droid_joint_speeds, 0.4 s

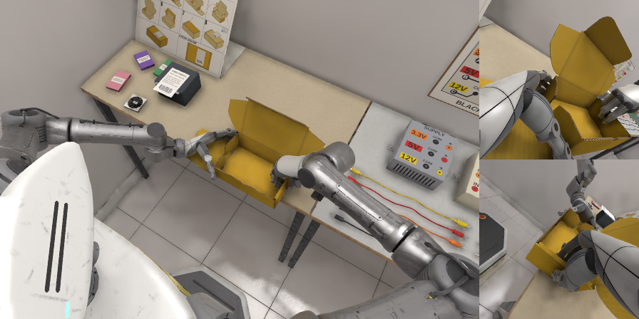R joints 56 50 -73 113 84 -51 -30, 532 -87 844, 1 -6 -100, -11 99 -6, 3, tips 17 42 132, 25 62 133, 6 61 133, -11 46 60. L joints 22 57 -55 111 140 4 -9, 526 110 835, 3 -96 -29, -100 -3 0, 104, tips 6 30 124, 25 -133 120, 7 -131 123, -11 -129 121. Torso joints 755. Base. Camera 122 -209 1751, 40 28 -88, 55 -84 -2

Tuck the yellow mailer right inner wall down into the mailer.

[-0.24, 0.10, 0.27, -0.10, 0.57, 0.23, -0.63, 1.00, 0.000, 0.000, 0.000, -0.002, -0.003, -0.001, 0.000, 0.000, 0.000, 0.000, 0.000, 0.000, 0.00, 0.00, 0.00, 0.00, 0.00, 0.00, 0.00, 0.00, 0.000, 0.000, 0.000, 0.000, 0.000, 0.000, 0.000, 0.000, 0.000, 0.000, 0.000, 0.000, 0.000, 0.000, 0.000, 0.000]
